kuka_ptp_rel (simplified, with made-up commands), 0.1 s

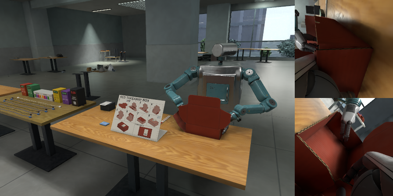R joints 62 38 -62 84 86 -49 -51, 569 -129 792, 21 9 -97, 21 97 14, 0, tips 19 35 108, 20 49 106, 7 46 61. L joints 42 36 -50 101 49 -40 -60, 561 108 777, 67 0 -74, 0 100 -1, 7, tips 17 -37 124, 21 -58 124, 5 -59 124. Torso joints 241. Base. Camera 1944 251 1451, -84 -46 -29, -47 88 -3

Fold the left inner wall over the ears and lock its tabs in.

R: PTP_REL {A1 0.12, A2 -0.02, A3 0.01, A4 0.07, A5 -0.05, A6 -0.10, A7 0.17}
R: GRIP(0.2)
R: SET_thumb({thumb_x -1.0, thumb_y -1.0, thumb_z 1.0})
R: SET_index({index_x -1.0, index_y 1.0, index_z 1.0})
L: PTP_REL {A1 -0.50, A2 0.08, A3 0.02, A4 0.08, A5 -0.42, A6 0.92, A7 -0.25}
L: GRIP(0.0)
